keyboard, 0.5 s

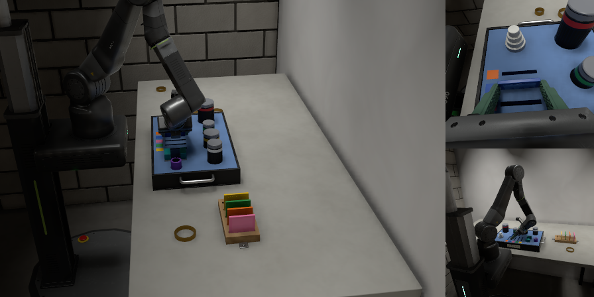R -174 827 1607, -10 69 71, 99 0 14, 69. Base. Camera 903, 0 49 87, 100 1 0

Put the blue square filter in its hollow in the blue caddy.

> z13
